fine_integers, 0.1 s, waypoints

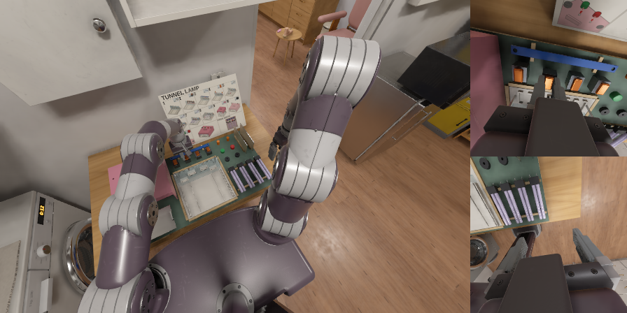R 280 -387 232, 0 0 -100, 0 -100 0, 94. L 558 -32 65, 0 0 -100, -1 -100 0, 17. Base. Camera 6 -34 825, 48 -25 -84, -45 -89 0
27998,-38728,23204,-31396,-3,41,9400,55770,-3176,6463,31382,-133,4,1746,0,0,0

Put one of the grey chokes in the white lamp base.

27910,-38794,23294,-31406,-2,16,9400,54699,-3161,7511,31411,-4,17,0,-5,6,1
